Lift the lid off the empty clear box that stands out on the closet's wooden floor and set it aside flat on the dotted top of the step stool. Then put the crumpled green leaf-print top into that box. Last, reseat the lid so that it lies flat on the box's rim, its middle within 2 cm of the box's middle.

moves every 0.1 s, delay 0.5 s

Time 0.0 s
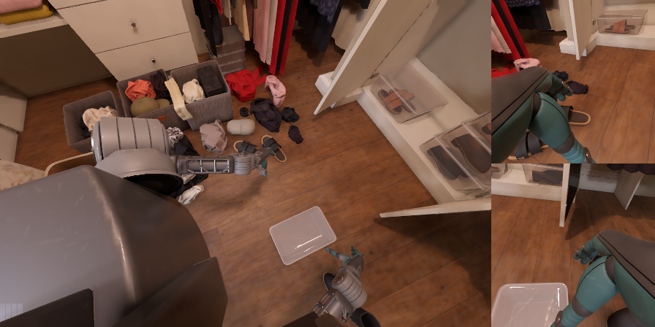C569 R605704228493592540600507503096t515488623i521606624m504606625r487607622e513645152 L530692324540591488461505408096t515512623i521394624m504394625r487393622e410636301 E569569

hold
E495500
E481499
E460497
E435495
E411494
E387492
E366491
E348489
E334488
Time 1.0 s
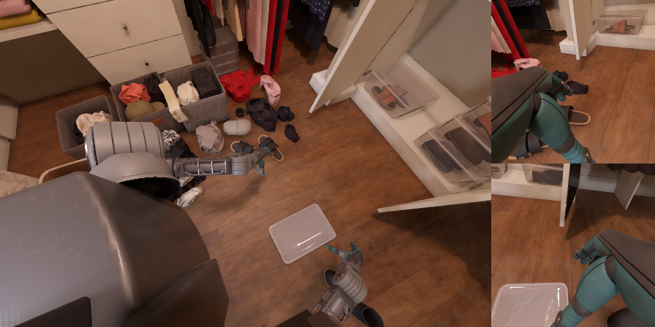C568 R605704238489592539599507512096t515488623i521606624m504606625r487607622e521645153 L521692326541591492470505405096t515512623i521394624m504394625r487393622e405636292 E564568

E323488
E316487
E313487
E314487
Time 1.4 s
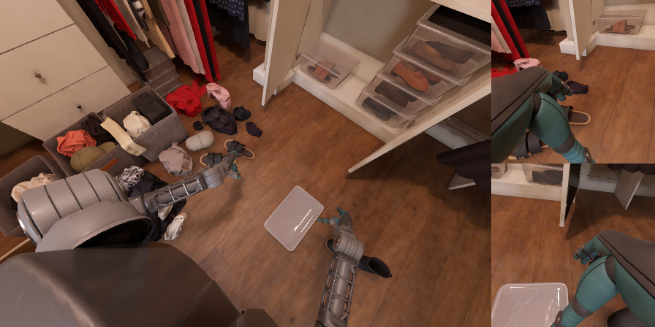C567 R597704277475592531587507549096t515488623i521606624m504606625r487607622e551645167 L485693327541591508509505400096t515512623i521394624m504394625r487393622e390636250 E542567

E319488
E329488
E342489
E359490
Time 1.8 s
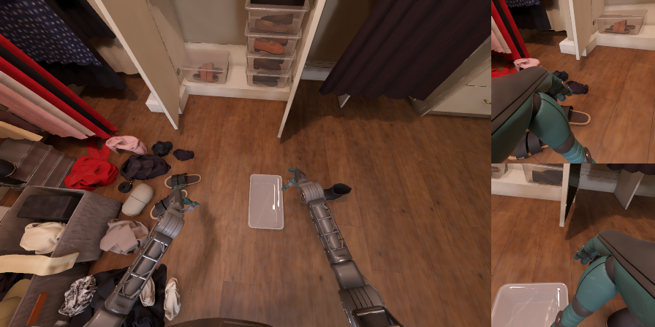C563 R535705333460592503523507597096t515488623i521606624m504606625r487607622e585646225 L423693285522591536579505439096t515512623i521394624m504394625r487393622e415637164 E494564

E379492
E402493
E427495
E453497
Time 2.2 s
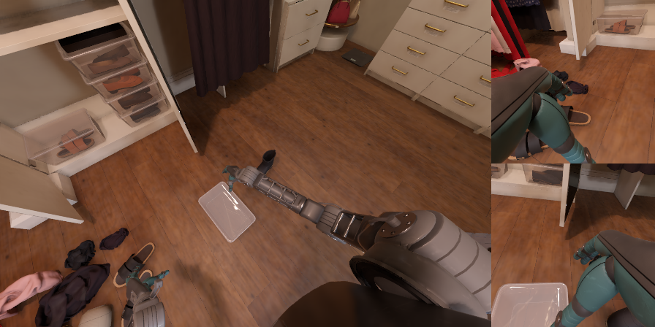C561 R466706332467592477457507590096t515488623i521606624m504606625r487607622e573647279 L408694225495591542600505501096t515512623i521394624m504394625r487393622e477638125 E456561

hold
hold
hold
hold
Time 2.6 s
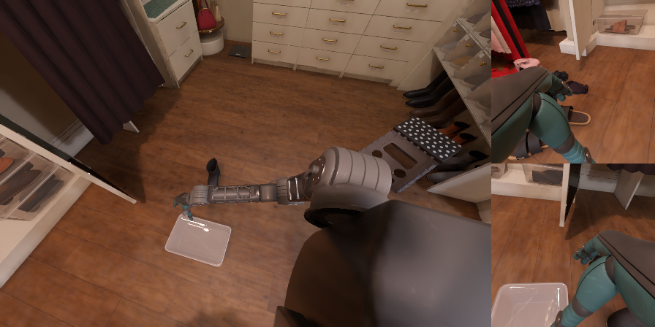C558 R417707296485592463414507551096t515488623i521606624m504606625r487607622e535647311 L429695174473591532582505557096t515512623i521394624m504394625r487393622e542638130 E422558

hold
hold
hold
B500495501
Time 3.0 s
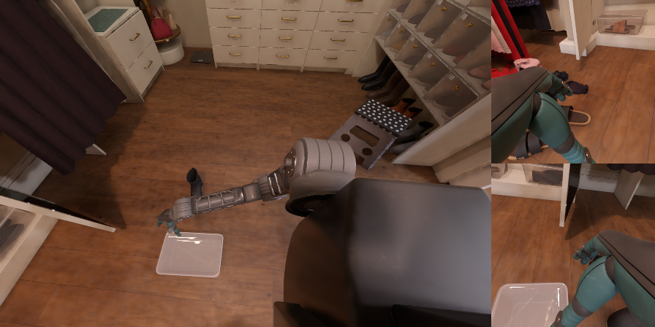C558 R410707285490592461409507540096t515488623i521606624m504606625r487607622e525648314 L437695166469591528575505566096t515512623i521394624m504394625r487393622e554638135 E415558

B500482504
B500466508
B500453510
B500447511
B499448511
B499457510
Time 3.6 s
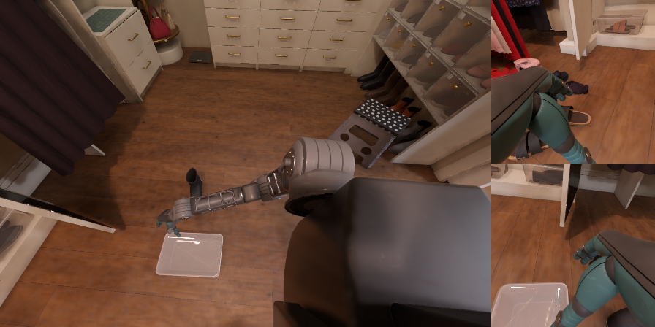C558 R410707284490591461409507540096t515488623i521606624m504606625r487607622e525647315 L437695165469591528575505566096t515512623i521394624m504394625r487393622e554638136 E415558

B500472507
hold
hold
hold
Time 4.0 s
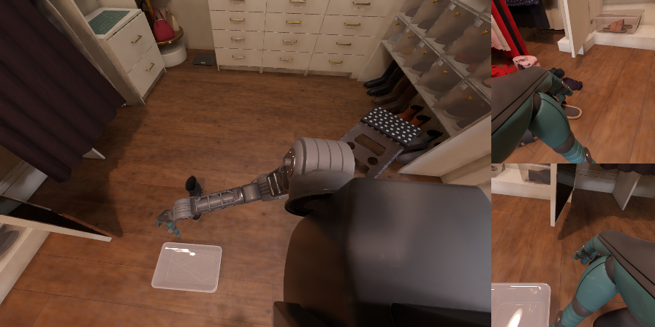C558 R410707285490592462409507540096t515488623i521606624m504606625r487607622e525648311 L437695166469591529575505566096t515512623i521394624m504394625r487393622e554638132 E415558

hold
hold
hold
hold
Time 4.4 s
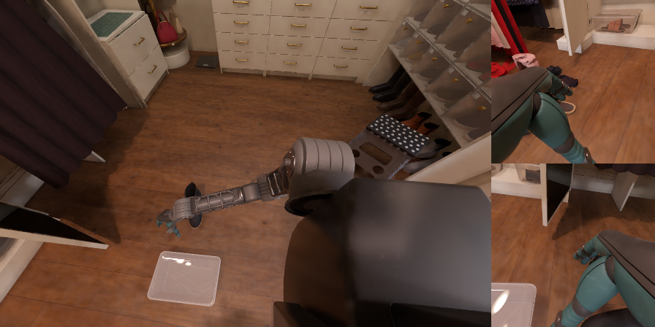C558 R410707285490592461409507540096t515488623i521606624m504606625r487607622e525648314 L437695166469591528575505566096t515512623i521394624m504394625r487393622e554639135 E415558

hold
hold
hold
hold
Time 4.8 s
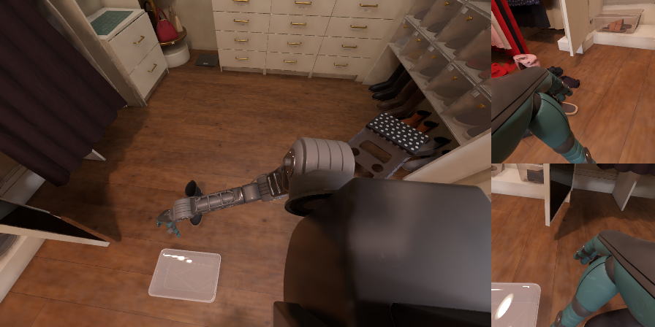C558 R410707285490592461409507540096t515488623i521606624m504606625r487607622e525648314 L437695166469591528575505566096t515512623i521394624m504394625r487393622e554638135 E415558

E510501
E530503
E560507
E592512
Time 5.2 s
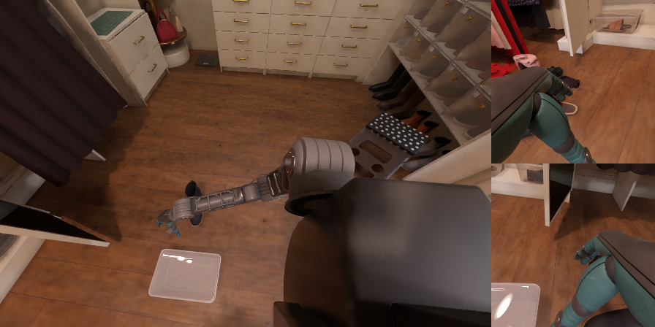C558 R410707285490592461409507540096t515488623i521606624m504606625r487607622e525648314 L437695166469591528575505566096t515512623i521394624m504394625r487393622e554638136 E415558

E621516
E644518
E658520
E664520
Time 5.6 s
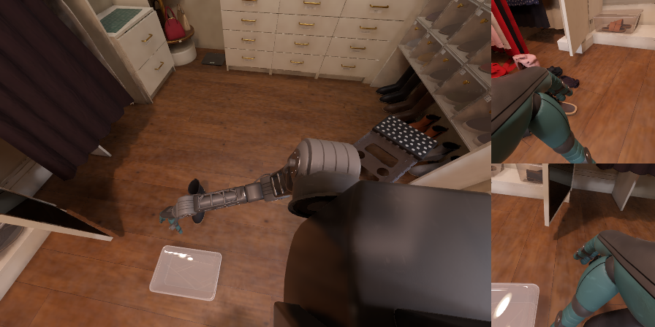C558 R413707290487592462411507546096t515488623i521606624m504606625r487607622e530647313 L433695170471591530579505562096t515512623i521394624m504394625r487393622e548638132 E418558

E659520
E645518
E622516
E593512
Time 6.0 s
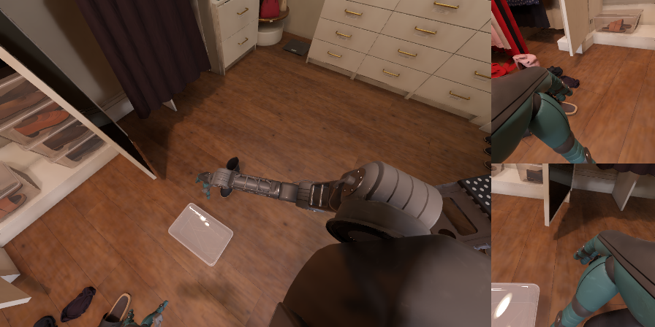C562 R452706326471592473444507583096t515488623i521606624m504606625r487607622e565646290 L411694211489591540599505516096t515512623i521394624m504394625r487393622e494637123 E447562

E558507
hold
hold
hold
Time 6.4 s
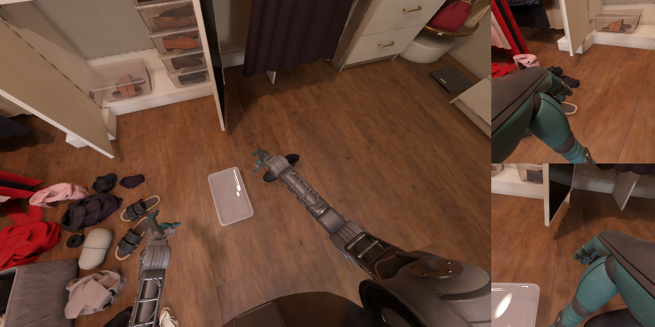C567 R525704337460592499512507599096t515488623i521606624m504606625r487607622e586645235 L418692278518591538585505447096t515512623i521394624m504394625r487393622e423636156 E488567

hold
hold
hold
R499503496500499499500t500503501i500497501m500496500r500497500 L504504499499502501500t500497501i500503501m500504500r500504500
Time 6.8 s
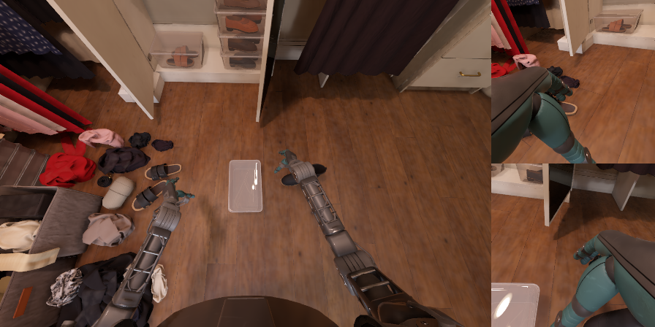C568 R544704331460592507531507595096t515488623i521606624m504606625r487607622e584645219 L428692293525591534573505432096t515512623i521394624m504394625r487393622e409636173 E500569

R498507491500498498500t500512501i500488501m500488500r500488500 L509510498499504502500t500489501i500512501m500512500r500512500
R497514482500497496500m500488500r500488500 L517519497498508504500t500488501m500512500r500512500
R496520475500496494500t500512500i500489500m500488500r500489500 L524526496496511505500t500488500i500511500m500512500r500512500
R494524469500495493500t500511500i500489500m500488500r500488500 L529531496496513506500t500489500i500511500m500512500r500512500
R492526467500495493500t500502500i500499500m500499500r500494500 L531534495496515507500t500496500i500501500m500503500r500506500
R493527467499494492500t500510500i500495500m500498500r500494500 L532536495495516507500t500490500i500505500m500502500r500506500e503507517
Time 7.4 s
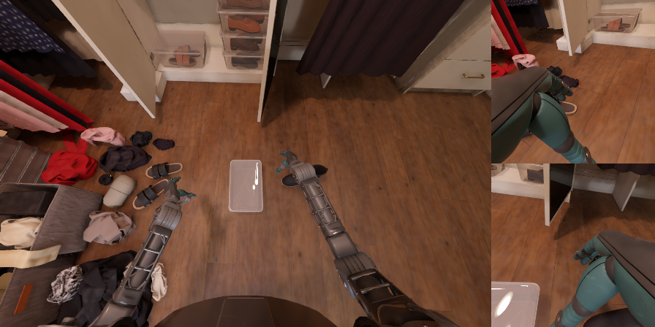C568 R544705330461592507531506595096t515490624i521604625m504604625r488604622e584645218 L429693294525591532571505430096t515510624i521396625m504396625r487396622e408636174 E500569

R493527466499494492500t500504500m500495500r500496500 L532536494495515507500t500496500m500505500r500504500e503508519
R493527467500494492500i500496500m500495500 L532535495495515507500t500496500i500504500m500505500e507508519
R493527466500494492500t500501500i500497500m500495500 L533535495495516507500t500499500i500501500m500501500e511509519
R493527466500494492500t500511499i500494499 L533535494495516507500t500486499i500507500m500502500e513509520
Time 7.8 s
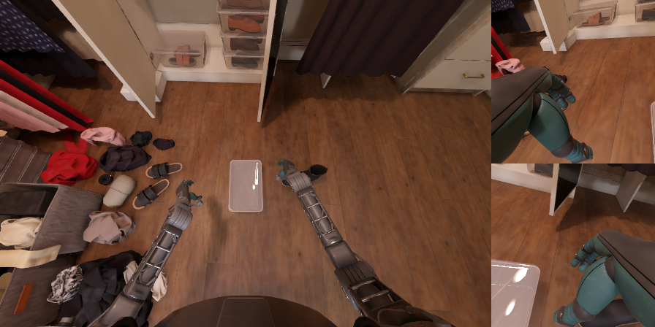C568 R543713319469595505526504597066t515506624i521587626m504587625r488588622e584645211 L439705292523594524558507419067t515494624i521413626m504413625r488413622e410638177 E500569

R493527466500495492500t500501500i500498500 L533535494495515507500t500499500i500502500m500501500e514509521
R493525469499495493500 L531533495495514506500t500494500i500504500m500504500
R494522472499495493500 L527529496496513505500t500507500i500498500m500501500
R496517480500496495500e497499492 L520521497497510504500
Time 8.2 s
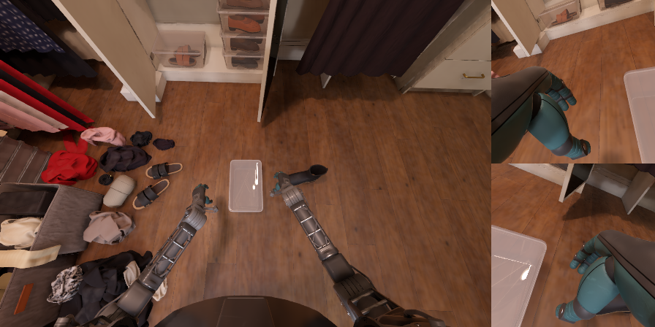C568 R540726303481598502517502599059t515510625i521584626m504584625r488583622e581646201 L454722289515598511535505407058t515489625i521416626m504416625r488417622e414642187 E500569

R497511487500498497500e501499497 L513514498498506503500m500499500
R499505494e503500500 L507507499
hold
R500500500
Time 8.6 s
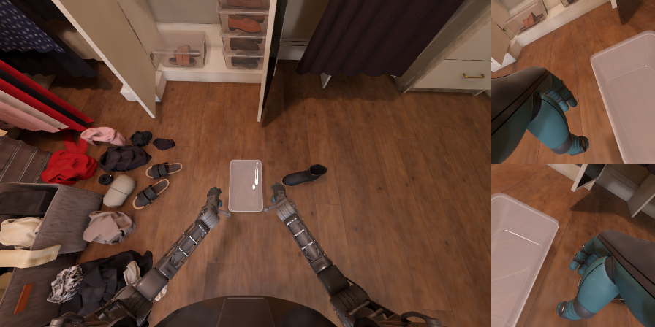C569 R538735291491600500510501599054t515513624i521582626m504582625r488583622e578646195 L465734286508600503517501402049t515483624i521420626m504419625r488417622e418645194 E500569

hold
hold
hold
R500502500 L500502500
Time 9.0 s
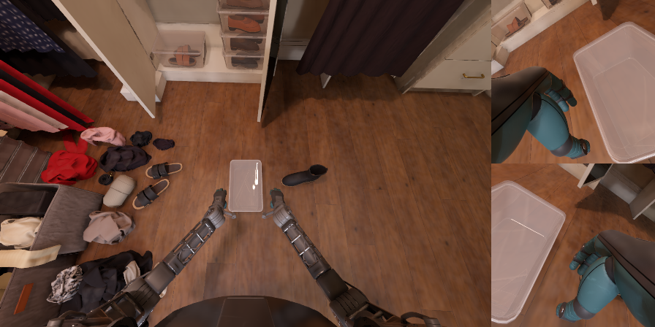C568 R537739286495600500508500600055t515512625i521582626m504582625r488583622e577646193 L470739286505600500510499400056t515488624i521418626m504418625r488417622e422646198 E500569

R500507500e500507500 L500507500e499507501
R500513500e500514500 L500513500e498514500
R500514500e501515499 L499514500e498515500
R500508500e500509500 L500507500e499509499
R500502500
